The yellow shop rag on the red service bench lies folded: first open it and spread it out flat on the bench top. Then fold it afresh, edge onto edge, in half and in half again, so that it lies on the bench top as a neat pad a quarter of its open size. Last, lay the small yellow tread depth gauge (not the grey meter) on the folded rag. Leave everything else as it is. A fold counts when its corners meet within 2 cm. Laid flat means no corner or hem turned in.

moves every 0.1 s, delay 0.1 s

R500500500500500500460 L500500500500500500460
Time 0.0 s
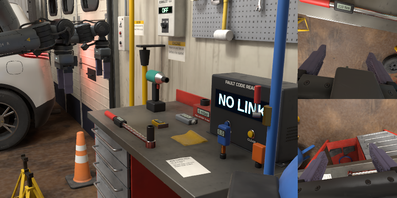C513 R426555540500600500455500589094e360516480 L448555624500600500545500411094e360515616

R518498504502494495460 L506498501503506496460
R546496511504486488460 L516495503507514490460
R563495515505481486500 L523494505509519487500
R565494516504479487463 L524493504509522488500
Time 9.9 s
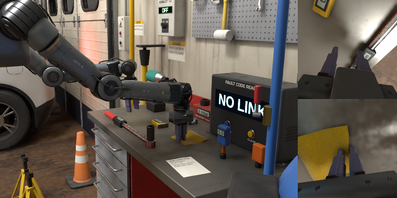C513 R536618584501600501411501455012e463550533 L482601645507599507431510428042e391553621

R499503499499500500494
R499501499500500500494
R500492500501500499500
R501483500501500498495
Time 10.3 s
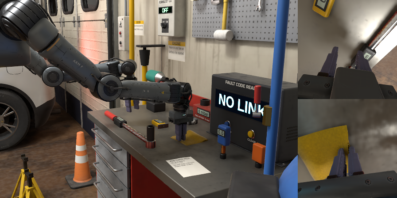C513 R536618584501600501411501455009e463550533 L481601645507599507431510428042e391553621

R501480500501501498500
R502480501501501498500
R502488501
hold
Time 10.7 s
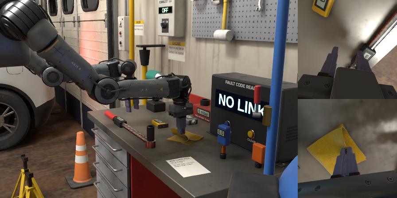C513 R537610584504600502411505455002e461552532 L481601645507599507431510428042e391553621

hold
hold
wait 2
R500501500500499500500
R498506499500493500500
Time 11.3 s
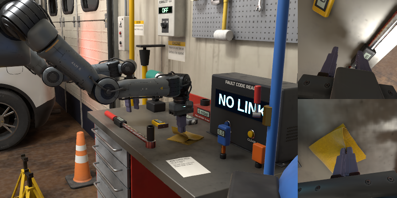C513 R537609584504600502411505455002e461552532 L481601645507599507431510428042e391553621

R497510499499487501500
R496512498498485502500
R497512499499485502500
R497512499499485502500
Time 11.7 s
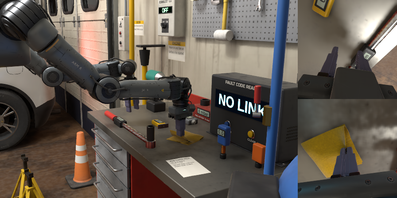C513 R535613584502600501421502439002e462551532 L481601645507599507431510428042e391553621

R497511498499486502500
R498507499499492501500
hold
hold
